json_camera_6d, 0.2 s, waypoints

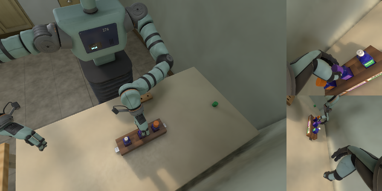R -392 183 493, 13 81 57, 94 9 -33, 45, tips 13 10 105, 21 67 105, 5 68 105. L -8 165 631, -1 55 83, -60 -67 44, 18, tips 13 -24 104, 21 -54 105, 5 -56 105. Base. Camera 724, 1 -55 -83
{"right": {"position": [-0.392, 0.183, 0.493], "rotation": [0.320, -0.583, 0.747, 0.939, 0.086, -0.334], "gripper": 0.045, "thumb": [0.013, 0.010, 0.105], "index": [0.021, 0.067, 0.105], "middle": [0.005, 0.068, 0.105]}, "left": {"position": [-0.008, 0.165, 0.631], "rotation": [-0.799, 0.498, -0.338, -0.602, -0.670, 0.435], "gripper": 0.018, "thumb": [0.013, -0.024, 0.104], "index": [0.021, -0.054, 0.105], "middle": [0.005, -0.056, 0.105]}, "base": [0.000, 0.000, 0.000]}

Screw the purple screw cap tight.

{"right": {"position": [-0.393, 0.184, 0.493], "rotation": [0.320, -0.582, 0.747, 0.939, 0.087, -0.334], "gripper": 0.044, "thumb": [0.012, 0.011, 0.105], "index": [0.020, 0.067, 0.106], "middle": [0.005, 0.068, 0.105]}, "left": {"position": [-0.008, 0.165, 0.630], "rotation": [-0.990, 0.109, -0.089, -0.140, -0.829, 0.541], "gripper": 0.004, "thumb": [0.014, -0.037, 0.100], "index": [0.019, -0.046, 0.103], "middle": [0.005, -0.049, 0.102]}, "base": [0.001, -0.001, -0.001]}
